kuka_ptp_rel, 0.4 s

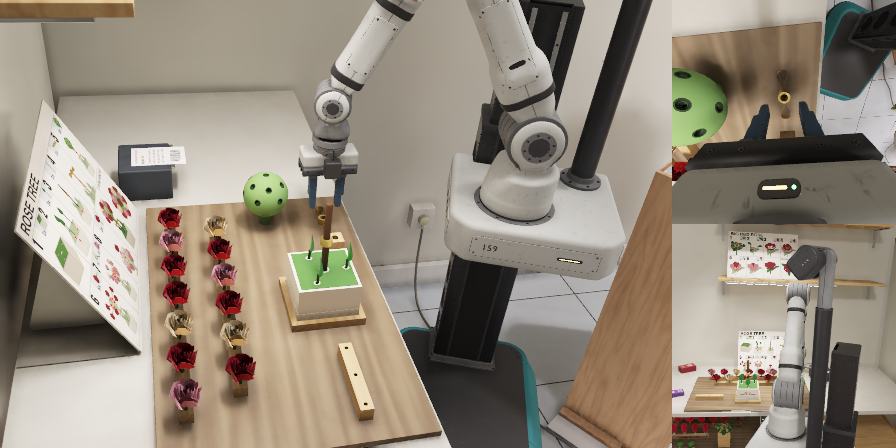R joints 81 23 131 2 26 74, 122 -385 71, 1 0 -100, -39 92 0, 42. Torso joints 487. Base. Camera 1344 -227 870, -82 -9 -57, -16 98 8

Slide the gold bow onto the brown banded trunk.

PTP_REL {A1 0.30, A2 0.58, A3 -0.25, A4 -0.49, A5 -0.13, A6 0.15}
